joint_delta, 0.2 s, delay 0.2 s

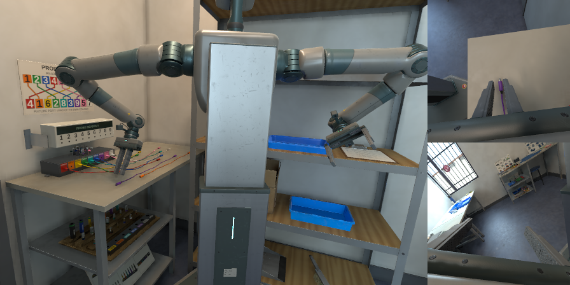R joints 70 111 -135 136 -84 93 -101, -118 -427 1048, -89 31 -33, 45 66 -60, 128. L joints 57 82 -111 127 -114 78 31, 166 495 862, -46 19 -87, 38 93 0, 22. Torso joints 851. Base. Camera -889 128 1235, 98 -7 -20, -6 -100 4

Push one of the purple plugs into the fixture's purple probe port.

R500500500500500500499500 L494453451440480444506500 B500500500
